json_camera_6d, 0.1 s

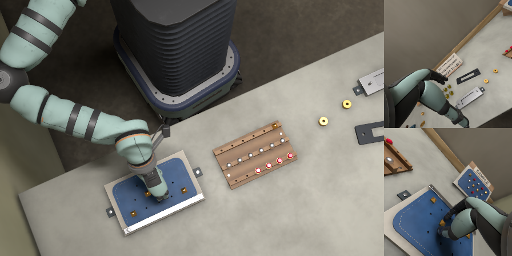R -78 147 1233, 0 24 97, 40 89 -22, 10, tips 13 23 105, 13 55 106, 5 37 58. L 426 -269 1067, 0 24 97, -54 -81 21, 81, tips 13 10 103, 18 -89 104, 3 -90 105. Base. Camera 1265, 0 -25 -97
{"right": {"position": [-0.078, 0.147, 1.233], "rotation": [0.916, -0.387, 0.101, 0.400, 0.889, -0.221], "gripper": 0.010, "thumb": [0.013, 0.023, 0.105], "index": [0.013, 0.055, 0.106], "middle": [0.005, 0.037, 0.058]}, "left": {"position": [0.426, -0.269, 1.067], "rotation": [-0.839, 0.528, -0.132, -0.544, -0.814, 0.205], "gripper": 0.081, "thumb": [0.013, 0.010, 0.103], "index": [0.018, -0.089, 0.104], "middle": [0.003, -0.090, 0.105]}, "base": [0.000, 0.000, 0.000]}

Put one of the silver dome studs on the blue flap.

{"right": {"position": [-0.078, 0.147, 1.233], "rotation": [0.916, -0.387, 0.101, 0.400, 0.889, -0.221], "gripper": 0.011, "thumb": [0.013, 0.023, 0.105], "index": [0.013, 0.055, 0.106], "middle": [0.005, 0.037, 0.061]}, "left": {"position": [0.426, -0.269, 1.067], "rotation": [-0.839, 0.527, -0.134, -0.544, -0.814, 0.205], "gripper": 0.081, "thumb": [0.013, 0.010, 0.103], "index": [0.018, -0.089, 0.104], "middle": [0.003, -0.090, 0.105]}, "base": [0.000, 0.000, 0.000]}
